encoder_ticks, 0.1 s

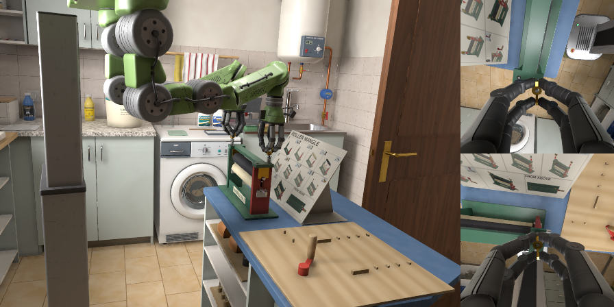R joints -13 3 79 28 124 143 -133, 547 -86 256, -2 0 -100, 1 -100 0, 0, tips 18 -7 146, 18 8 146, -18 8 145, -18 -6 146. L joints 2 -1 75 40 116 152 116, 545 217 256, 0 0 -100, -100 -4 0, 1, tips 18 7 147, 18 -10 147, -18 -9 147, -18 8 147. Torso joints 828. Base. Camera -118 -1154 524, 42 88 -23, 91 -42 6
1897,2087,2944,2362,3458,3679,529,0,18,-7,146,18,8,146,-18,8,145,-18,-6,146,2073,2040,2901,2508,3366,3782,3368,1,18,7,147,18,-10,147,-18,-9,147,-18,8,147,828,0,0,2048

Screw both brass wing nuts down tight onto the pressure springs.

1901,2092,2892,2437,3421,3732,815,0,18,9,138,18,-14,134,-18,-14,134,-18,16,133,2073,2027,2951,2448,3413,3726,3170,0,18,-3,141,18,6,139,-18,6,139,-18,-7,139,827,0,0,2048
